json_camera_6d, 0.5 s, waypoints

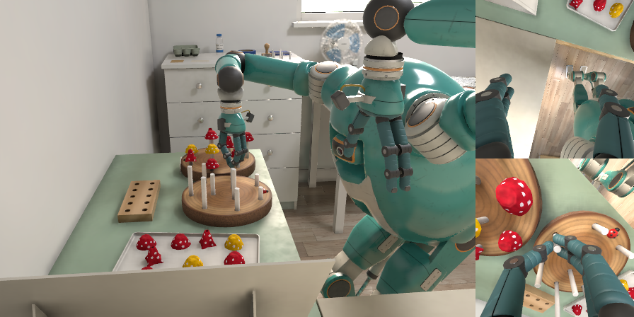R -17 7 1173, 2 94 35, 70 24 -67, 0, tips 0 -9 146, 12 5 147, -12 10 147. L 225 10 683, 1 93 37, -27 -35 90, 126, tips 0 75 145, 12 -74 147, -12 -74 147. Base. Camera 528, -1 -93 -37
{"right": {"position": [-0.017, 0.007, 1.173], "rotation": [0.709, -0.258, 0.656, 0.705, 0.240, -0.668], "gripper": 0.000, "thumb": [0.000, -0.009, 0.146], "index": [0.012, 0.005, 0.147], "middle": [-0.012, 0.010, 0.147]}, "left": {"position": [0.225, 0.010, 0.683], "rotation": [-0.964, 0.111, -0.243, -0.267, -0.353, 0.897], "gripper": 0.126, "thumb": [0.000, 0.075, 0.145], "index": [0.012, -0.074, 0.147], "middle": [-0.012, -0.074, 0.147]}, "base": [0.000, 0.000, 0.000]}

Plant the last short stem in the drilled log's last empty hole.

{"right": {"position": [-0.016, 0.019, 1.178], "rotation": [0.709, -0.259, 0.656, 0.705, 0.240, -0.667], "gripper": 0.000, "thumb": [0.000, -0.005, 0.145], "index": [0.012, 0.003, 0.146], "middle": [-0.012, 0.006, 0.146]}, "left": {"position": [0.225, 0.010, 0.683], "rotation": [-0.964, 0.111, -0.243, -0.267, -0.353, 0.897], "gripper": 0.126, "thumb": [0.000, 0.075, 0.145], "index": [0.012, -0.074, 0.147], "middle": [-0.012, -0.074, 0.147]}, "base": [0.000, 0.000, 0.000]}
